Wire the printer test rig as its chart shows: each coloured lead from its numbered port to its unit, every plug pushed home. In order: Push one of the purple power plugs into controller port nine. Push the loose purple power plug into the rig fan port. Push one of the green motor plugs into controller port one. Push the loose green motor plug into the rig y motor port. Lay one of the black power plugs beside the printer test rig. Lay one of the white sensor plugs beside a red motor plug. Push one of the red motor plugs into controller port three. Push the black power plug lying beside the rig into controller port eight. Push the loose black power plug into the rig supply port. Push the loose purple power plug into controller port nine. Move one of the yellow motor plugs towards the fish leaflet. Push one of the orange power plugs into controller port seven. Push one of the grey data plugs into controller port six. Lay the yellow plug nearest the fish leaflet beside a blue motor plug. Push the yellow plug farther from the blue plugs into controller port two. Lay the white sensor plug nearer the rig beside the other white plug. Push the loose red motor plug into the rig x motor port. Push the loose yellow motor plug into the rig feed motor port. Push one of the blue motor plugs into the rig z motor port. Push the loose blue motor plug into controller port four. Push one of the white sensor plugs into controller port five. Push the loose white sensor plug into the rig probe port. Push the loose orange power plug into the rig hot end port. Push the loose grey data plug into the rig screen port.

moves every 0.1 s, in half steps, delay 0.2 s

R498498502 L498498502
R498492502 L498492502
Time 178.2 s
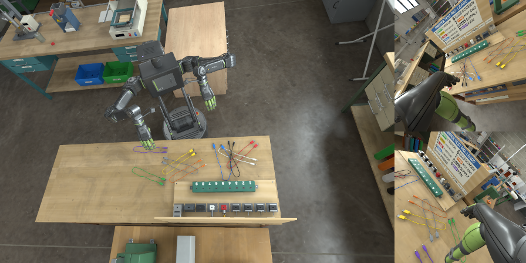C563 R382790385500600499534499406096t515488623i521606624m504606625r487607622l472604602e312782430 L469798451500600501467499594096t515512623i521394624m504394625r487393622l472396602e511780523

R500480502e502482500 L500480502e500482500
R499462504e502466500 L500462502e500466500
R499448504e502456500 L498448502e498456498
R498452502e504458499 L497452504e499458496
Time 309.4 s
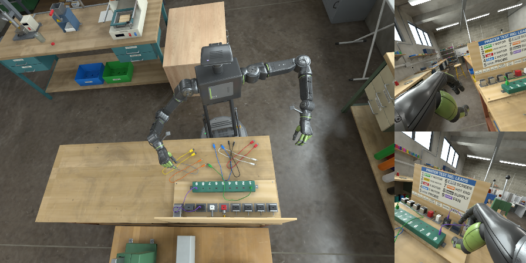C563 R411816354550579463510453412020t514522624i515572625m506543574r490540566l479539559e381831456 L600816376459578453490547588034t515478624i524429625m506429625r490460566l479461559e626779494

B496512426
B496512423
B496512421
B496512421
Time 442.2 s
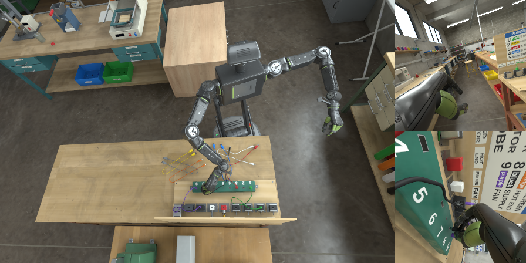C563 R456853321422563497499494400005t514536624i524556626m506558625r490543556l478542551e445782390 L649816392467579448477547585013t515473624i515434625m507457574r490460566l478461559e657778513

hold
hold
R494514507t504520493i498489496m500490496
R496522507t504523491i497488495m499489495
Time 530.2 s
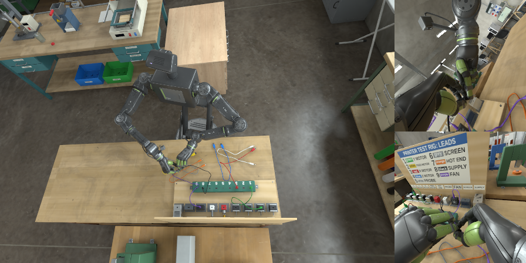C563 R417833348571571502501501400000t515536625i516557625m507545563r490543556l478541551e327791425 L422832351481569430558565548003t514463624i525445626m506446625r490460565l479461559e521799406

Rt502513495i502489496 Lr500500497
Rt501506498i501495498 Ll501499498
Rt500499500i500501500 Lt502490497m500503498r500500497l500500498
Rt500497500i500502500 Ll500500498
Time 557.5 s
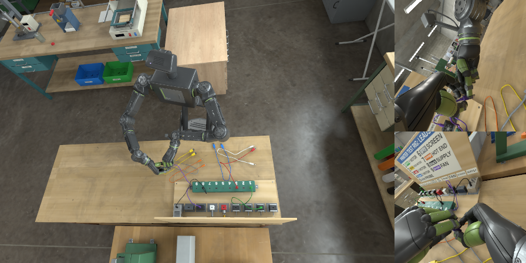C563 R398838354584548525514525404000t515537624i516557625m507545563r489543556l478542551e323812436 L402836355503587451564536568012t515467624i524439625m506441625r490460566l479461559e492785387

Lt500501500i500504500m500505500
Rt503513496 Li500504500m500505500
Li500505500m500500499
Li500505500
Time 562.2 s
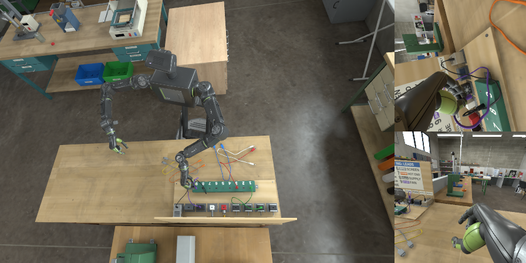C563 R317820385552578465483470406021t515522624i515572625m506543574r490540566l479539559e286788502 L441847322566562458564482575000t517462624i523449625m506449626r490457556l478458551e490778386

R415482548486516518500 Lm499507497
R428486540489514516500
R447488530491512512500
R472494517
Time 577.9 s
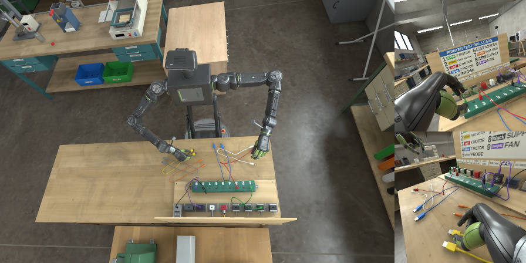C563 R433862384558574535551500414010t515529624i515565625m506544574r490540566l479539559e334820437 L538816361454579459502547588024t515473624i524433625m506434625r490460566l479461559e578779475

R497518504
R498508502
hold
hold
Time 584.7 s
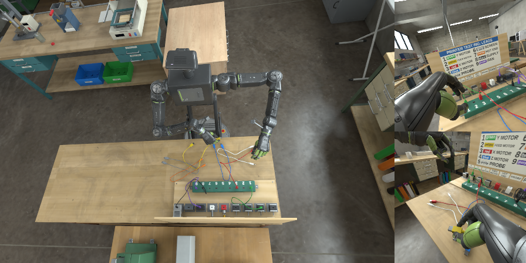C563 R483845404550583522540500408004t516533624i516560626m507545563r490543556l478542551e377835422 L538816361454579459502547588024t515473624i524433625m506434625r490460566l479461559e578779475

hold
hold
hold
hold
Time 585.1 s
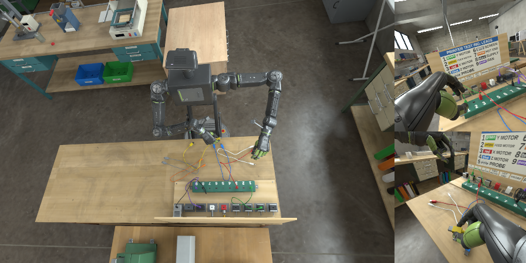C563 R483845404550583522540500408004t516533624i516560626m507545563r490543556l478542551e377835422 L538816361454579459502547588024t515473624i524433625m506434625r490460566l479461559e578779475

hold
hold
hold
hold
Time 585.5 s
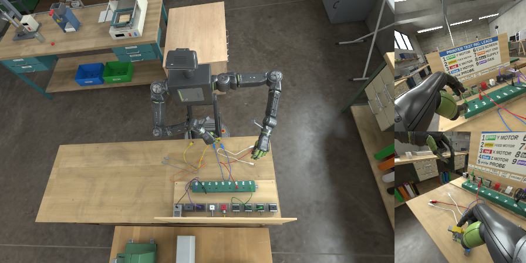C563 R483845404550583522540500408004t516533624i516560626m507545563r490543556l478542551e377835422 L538816361454579459502547588024t515473624i524433625m506434625r490460566l479461559e578779475

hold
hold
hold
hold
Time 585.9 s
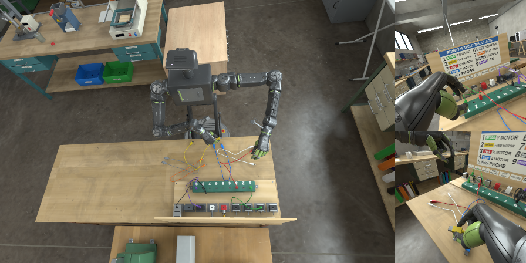C563 R483845404550583522540500408004t516533624i516560626m507545563r490543556l478542551e377835422 L538816361454579459502547588024t515473624i524433625m506434625r490460566l479461559e578779475

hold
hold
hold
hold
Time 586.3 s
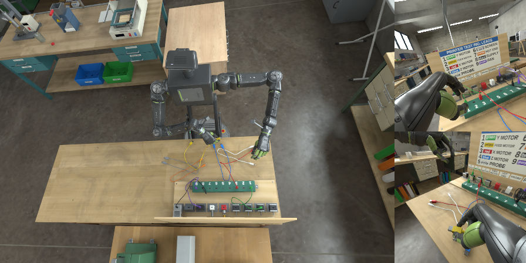C563 R483845404550583522540500408004t516533624i516560626m507545563r490543556l478542551e377835422 L538816361454579459502547588024t515473624i524433625m506434625r490460566l479461559e578779475

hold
R488486491498504500500
R475470481498506500500
R461450470500510500500
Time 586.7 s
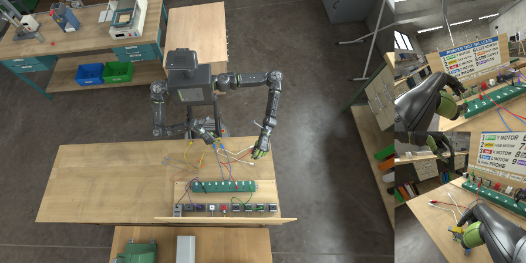C563 R483845404551583522540500408004t516533624i516560626m507545563r490543556l478542551e377834422 L538816361454579459502547588024t515473624i524433625m506434625r490460566l479461559e578779475

R451438461500512500500
R444436454500512500500t502509497
R438442452500512500500
R432452453500512500500
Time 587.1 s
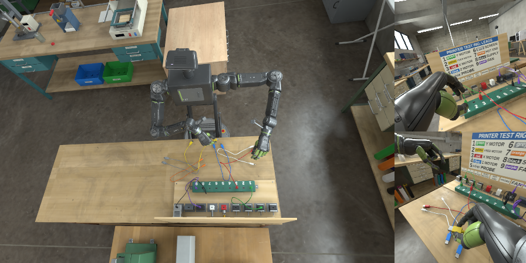C563 R476836397552583518533500406004t516533624i516560626m507545563r490543556l478542551e373831420 L538816361454579459502547588024t515473624i524433625m506434625r490460566l479461559e578779475

R428460452500512500500e450468496
R422468451500514500500e445470501
R420476453500514500500
R418482452500512500500
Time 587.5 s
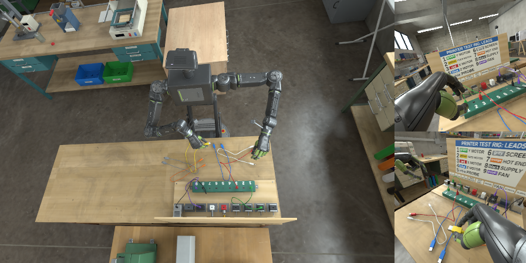C563 R460825385554583513523500403004t517533624i516559625m507545563r490543556l478542551e361822418 L538816361454579459502547588024t515473624i524433625m506434625r490460566l479461559e578779475

R416486452500512500500
R416490454500514500500
R416492454500514502500
R416494454498514500500
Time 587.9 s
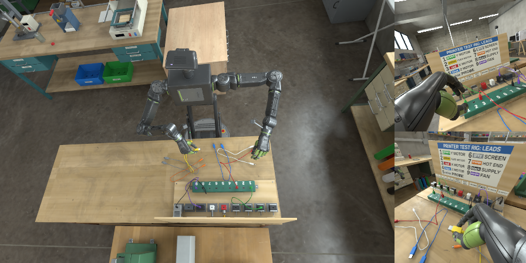C563 R443821374555583508514500401004t517533624i516559625m507545563r490543556l478542551e349819422 L538816361454579459502547588024t515473624i524433625m506434625r490460566l479461559e578779475

R415498456498512500500
R415502458500512500500
R413502455500514500500
R413504455500514500500t500509498
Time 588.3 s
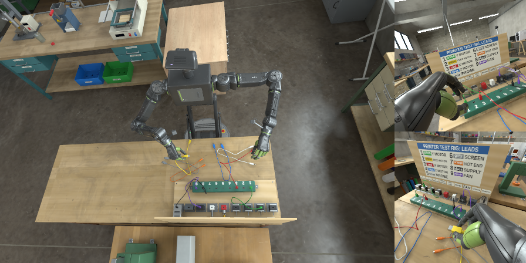C563 R427821365555583503505500400004t517533624i516559625m507545563r490543556l478542551e342817426 L538816361454579459502547588024t515473624i524433625m506434625r490460566l479461559e578779475

R415508458500514500500
R414512460500514502500
R414516460500514502500e475486521
R414520460500514500500
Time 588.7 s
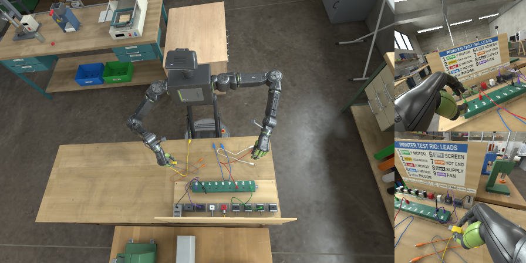C563 R407823353555583497494500400004t517533624i516559625m507545563r490543556l478542551e333814433 L538816361454579459502547588024t515473624i524433625m506434625r490460566l479461559e578779475

R414522462498512500500
R416526464498512500500t500510497i502489496
R416528464500514500500t500511497i502488496
R418530464500514500500t500510497i502489496
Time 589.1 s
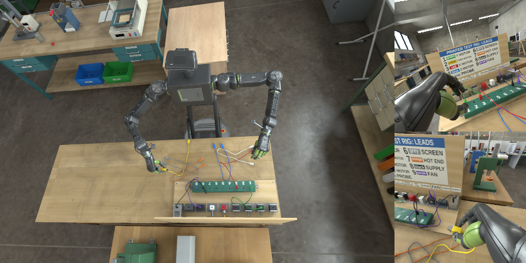C563 R389827344555583491485500401004t517533624i516559625m507545563r490543556l478542551e329812437 L538816361454579459502547588024t515473624i524433625m506434625r490460566l479461559e578779475

R418530464500514500500t500512496i502487495
R418532464500514502500t500515495i502485494
R419534465498514502500t500510497i502490497
R419536465498514500500t500513496i502488496
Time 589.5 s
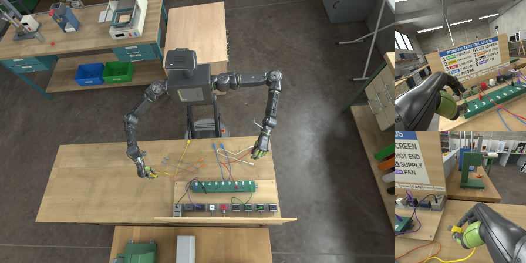C563 R371834336554583486475500403004t517533624i516558625m507545563r490543556l478542551e329812438 L537816361454579459502547588024t515473624i524433625m506434625r490460566l479461559e578779475

R423534468500514500500t500515495i502486495
R436526474500512502500t501517494i503483493
R455516482500508502500t501519493i503481492
R477508493t501516495i503483494
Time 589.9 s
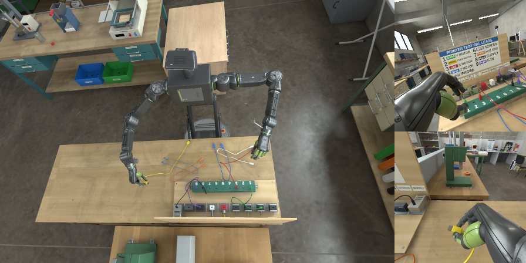C563 R356841329552583482467500406004t516533624i516559625m507545563r490543556l478542551e330813436 L537816361454579459502547588024t515473624i524433625m506434625r490460566l479461559e578779475

R492500498t500509498i501490497
hold
Rt500510497
hold
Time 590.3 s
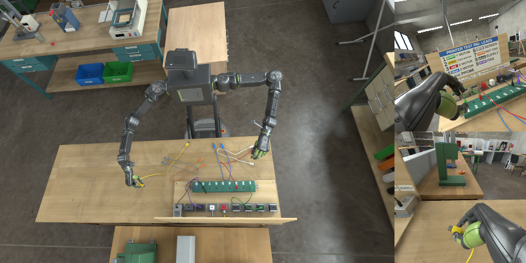C563 R350844326551584480464500407004t516533625i516559625m507545563r490543556l478542551e332813435 L537816361454579459502547588024t515473624i524433625m506434625r490460566l479461559e578779475

hold
hold
R499498504
hold
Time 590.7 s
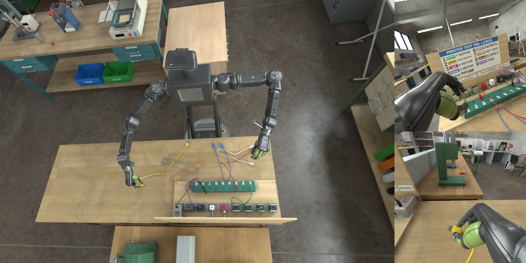C563 R350844326551584480464500407004t516533624i516559625m507545563r490543556l478542551e332813435 L537816361454579459502547588024t515473624i524433625m506434625r490460566l479461559e578779475

hold
hold
hold
hold
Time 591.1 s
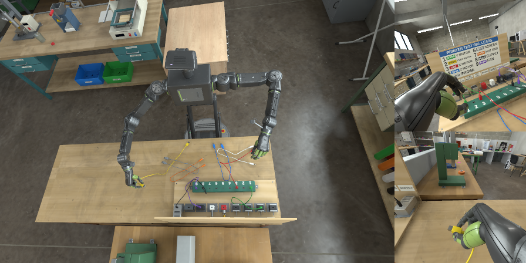C563 R350844326551584480463500407004t516533624i516559625m507545563r490543556l478542551e331813435 L537816361454579459502547588024t515473624i524433625m506434625r490460566l479461559e578779475

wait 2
R507514497498498498500
R518534492497496495500
R537552489497492493500
R553556493497490493500
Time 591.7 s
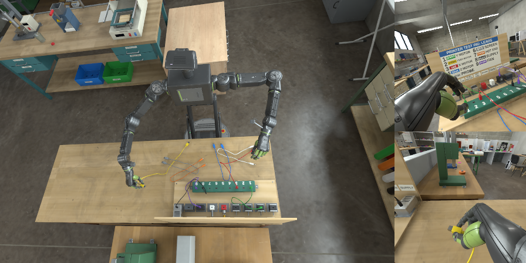C563 R351847325553583480465500406004t516533624i516559625m507545563r490543556l478542551e333815434 L537816361454579459502547588024t515473624i524433625m506434625r490460566l479461559e578779475

R567550502497490493500
R569542512497490493500
R549544512497490493500
R521550508497492493500
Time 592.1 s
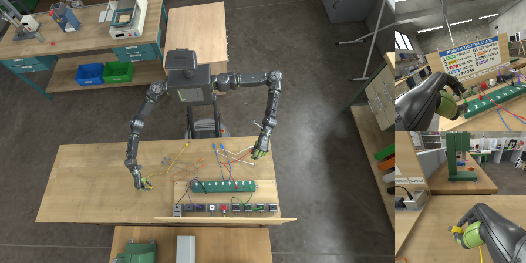C563 R365858325558580483472500404004t516533624i516559625m507545563r490543556l478542551e339821433 L537816361454579459502547588024t515473624i524433625m506434625r490460566l479461559e578779475

R505540503497494495500e513510495
R500526502498498498500
R498510502
hold
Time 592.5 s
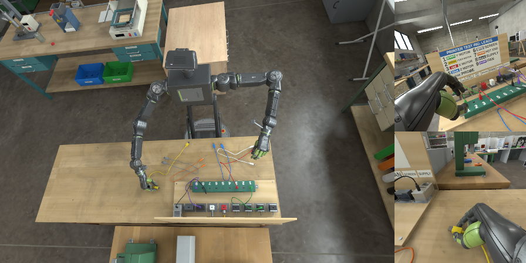C563 R368867326561577485477499403004t516533624i516559625m507545563r490543556l478542551e342824433 L537816361454579459502547588024t515473624i524433625m506434625r490460566l479461559e578779475

R500498502500500500500
hold
hold
hold
hold
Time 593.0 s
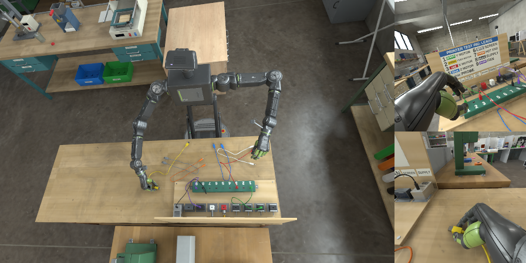C563 R368868326562577484476499403004t516533624i516559625m507545563r490543556l478542551e342825433 L537816361454579459502547588024t515473624i524433625m506434625r490460566l479461559e578779475

Li500499501
Lt500508502i499490503m499506496
Lt500522502i497476502m499519479
Lt500532500i496468499m499521463
Lt500530497i493473496m499514461
Lt500519497m500503475
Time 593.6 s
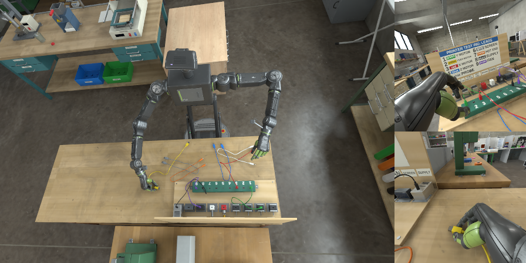C563 R368868326562577484476499403004t516533624i516559625m507545563r490543556l478542551e342824433 L537816361454579459502547588040t515487626i523416628m507448611r490460566l479461559e578779475

Li495494498m501502489
Lt500503499m501501494
Lm501500495
Rt501506498i501494498 L493502503502498498500t500490501i500510501
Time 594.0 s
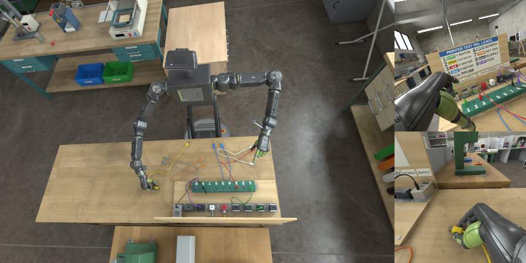C563 R368868326562577484476499403004t516533624i516559625m507545563r490543556l478542551e342824433 L537816361454579459502547588070t515511623i516396624m505457578r490460566l479461559e578779475

Rt500501500i500499500 L481506504503496496500t500484501i500512501
Rt500498500i500502500 L469510504505494497500t500485501i500513501
R498500502t500496500i500504500 L464510505505494497500t500488500i500511500
Rt500494500i500506500m500500502r500499502l500499501 L462512504505492495500t500486500i500511500
